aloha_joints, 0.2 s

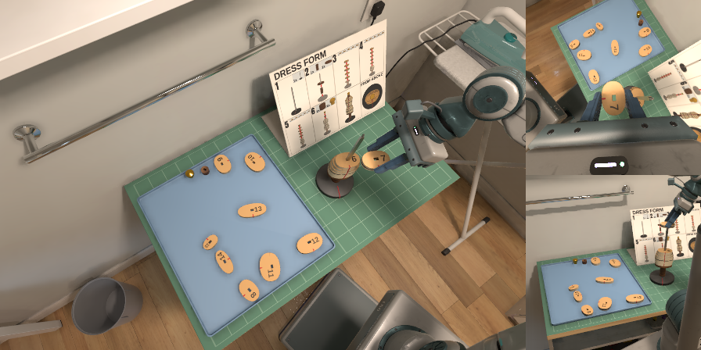R joints 108 45 99 100 -20 74 120, 431 -231 341, 31 37 -88, 78 -62 1, 41. Torso joints 506. Camera 432 135 893, 26 -29 -92, -74 -68 1
[1.879, 0.778, 1.735, 1.737, -0.343, 1.286, 2.102, 0.37, 0.506]

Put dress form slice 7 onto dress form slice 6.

[1.851, 0.783, 1.710, 1.711, -0.349, 1.291, 2.095, 0.28, 0.506]
